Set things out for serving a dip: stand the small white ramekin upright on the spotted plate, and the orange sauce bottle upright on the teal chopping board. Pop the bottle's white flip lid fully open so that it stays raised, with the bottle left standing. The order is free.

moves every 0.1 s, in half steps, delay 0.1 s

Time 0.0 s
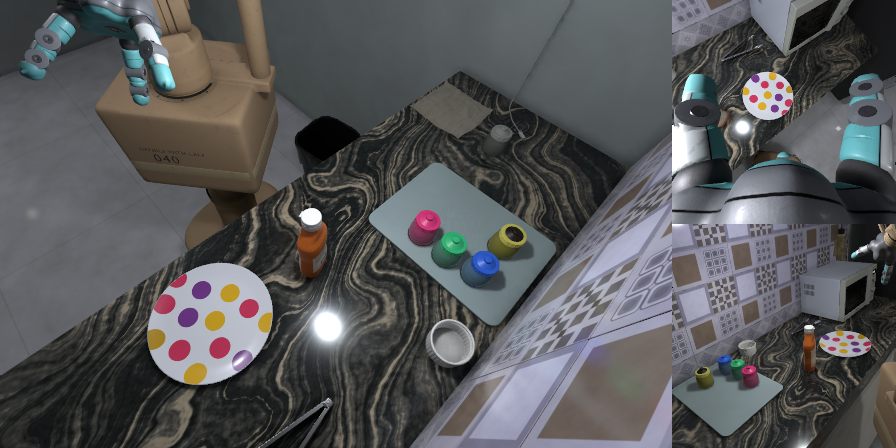C559 R428575345496565424408526527133t500420620i570540620m430540620e384520483

hold
R500504500
R500516500e500518500
R500532500e500536500
R500546500e500544500
R500552500e502540498
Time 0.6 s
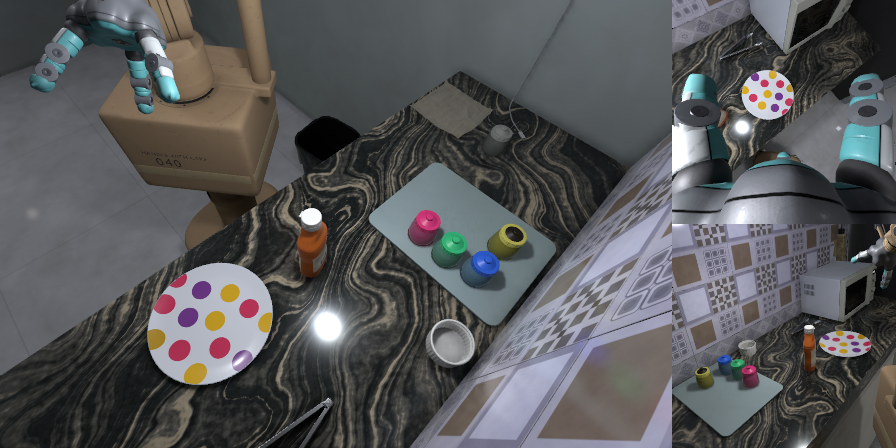C559 R428580345496565424407526527133t500420620i570540620m430540620e385524483

R500548500e500540498
R500542500e500542500
R500540502e500542500
R500538500e500542500
R500536500e500542502
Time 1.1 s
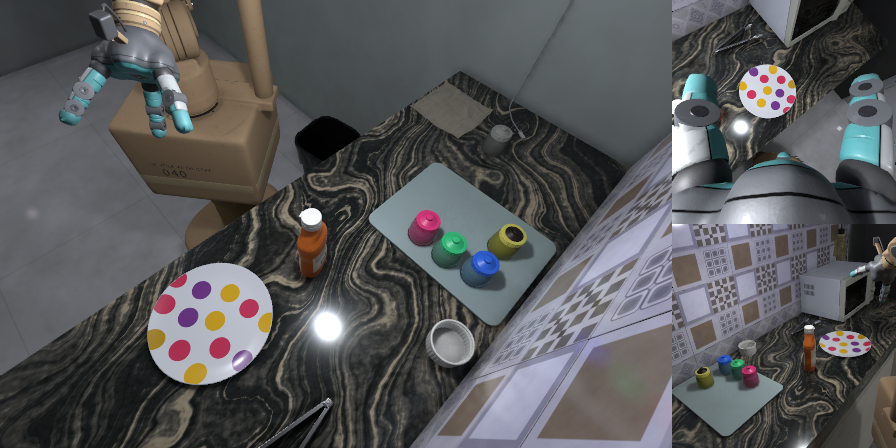C559 R428593345496565424407526527133t500420620i570540620m430540620e385535482

R500528500e498542504
Re498524504
hold
hold
hold
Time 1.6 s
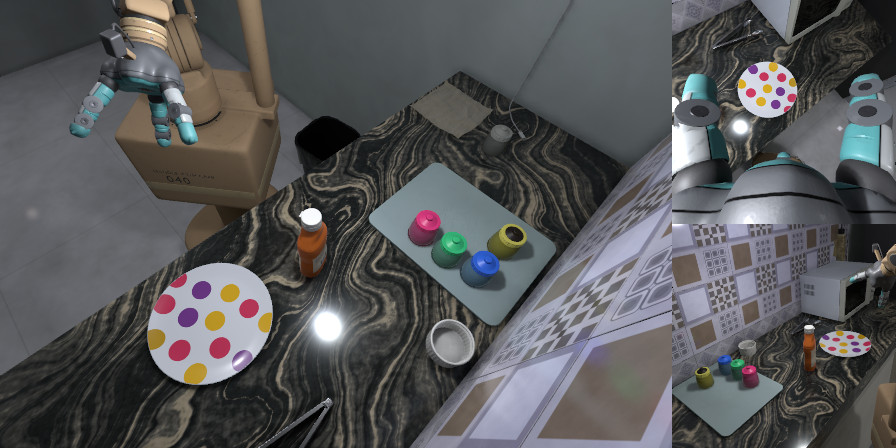C559 R428597345496565424407526527133t500420620i570540620m430540620e384543483

hold
R502504498500494500500t500502500i499499500m501499500
R506508496500488502500t500505500i496497500m504497500
R510512494498482502500t500508500i493496500m507496500
R514516492498476502500t500510500i491495500m509495500
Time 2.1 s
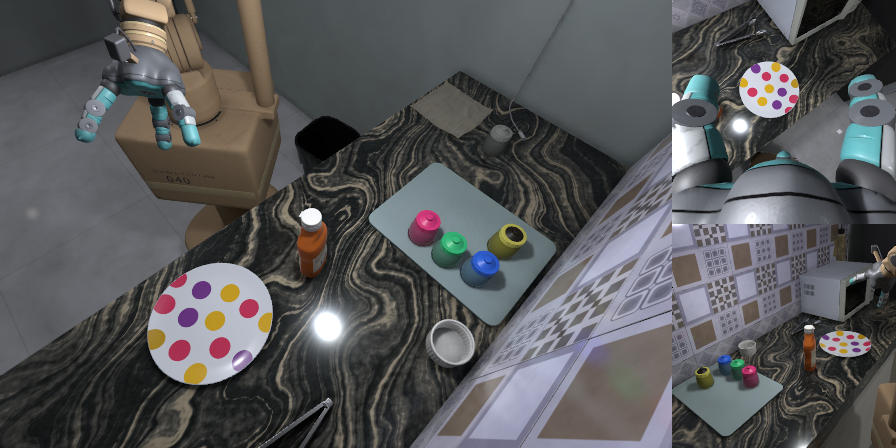C559 R429599344500565424406526522133t500423620i567539620m433539620e385543483

R518520490500470502500t500511499i491495499m509495499
R522522488500468504500t500507500i495497500m505497500
R522522486498466504500t500505501i493496501m507496501
R520520488498466502500t500501500i500500499m500500499
R518520488496468502500t500503500i498499500m502499500
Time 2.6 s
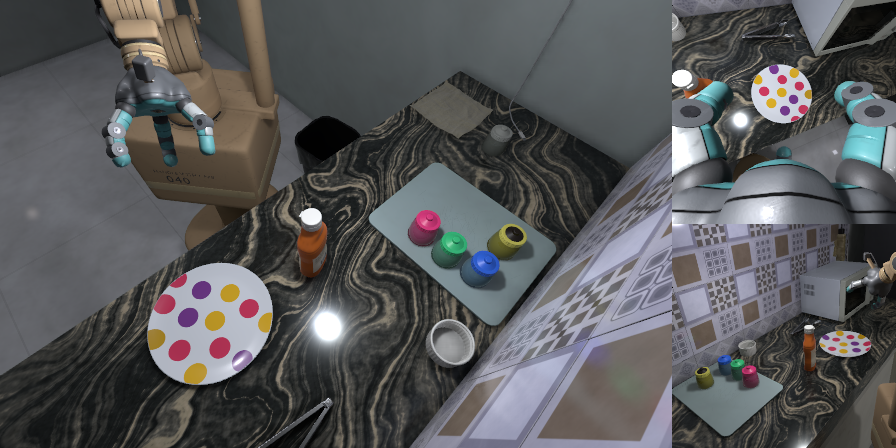C559 R434604341520564426403523493109t500435620i556533620m444533620e391540481

R520522488496468502500t500505500i494496500m506496500
R520522488498466504500t500515500i482489500m518489500
R520522488498464504500t500501500i499500500m501500500
R522522488498464502500i503502499m497502499
R522522486496464502500t500493499
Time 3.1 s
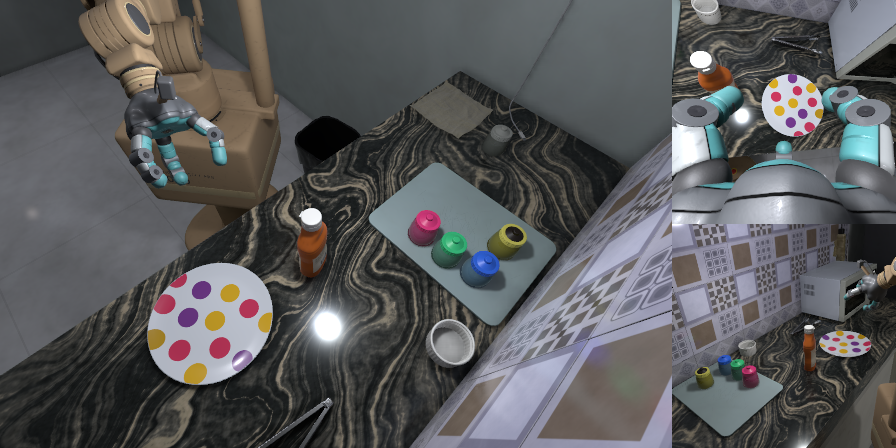C559 R440611338541562433409520463091t500443620i548528621m452528621e398536472

R522522486496462502500
R522522486496462502500
R522524486496462502500
R522524486496464502500
R522524486496464502500
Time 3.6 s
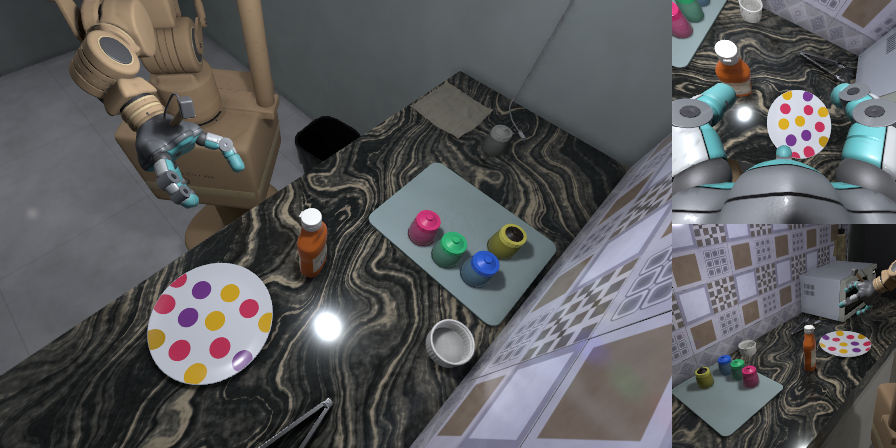C559 R446617334560561449427516433104t500437619i554531619m446531619e403531454

R522524488498464502500
R522524486498464500500
R522524486496464500500
R522524486496464500500
R522522486496462500500
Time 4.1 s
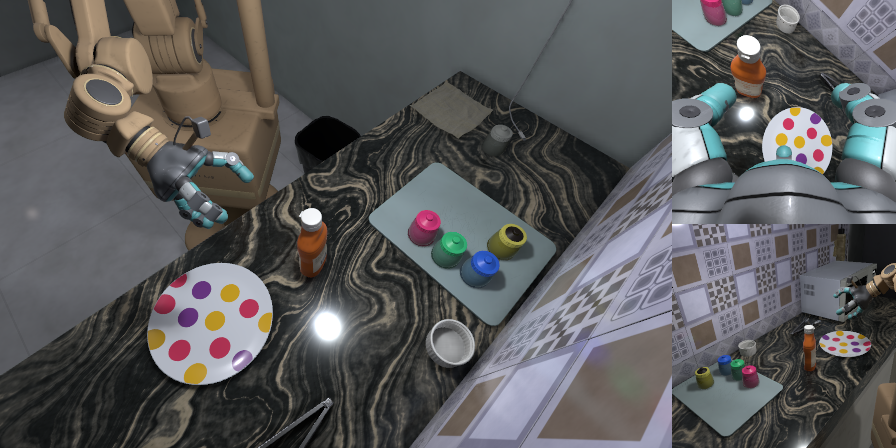C559 R452624331574560469453512412104t500437619i554531619m446531619e405530433

R522522486496464500500
R522524486496464500500
R524524486496464500500
R524524486496464500500
R524524486496464498500
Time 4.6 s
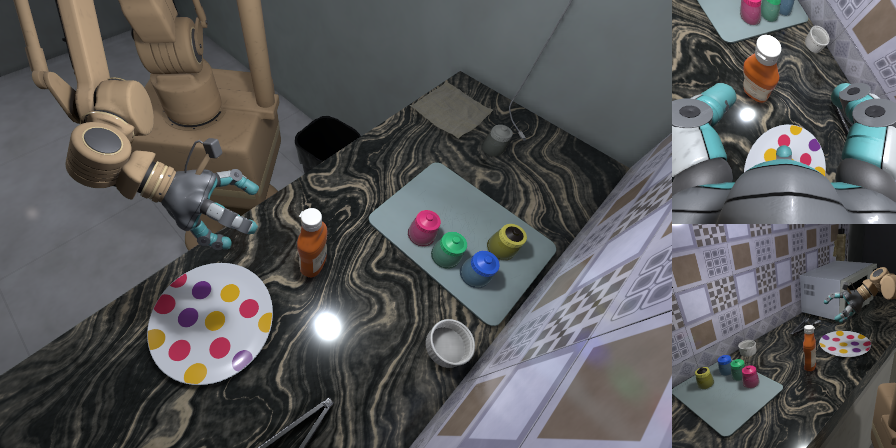C559 R459630327581559493486508401104t500437619i554531619m446531619e407534413

R522522486498462498500
R522522486498464498500
R524524486496464498500
R524524486496464498500
R524522486496464498500
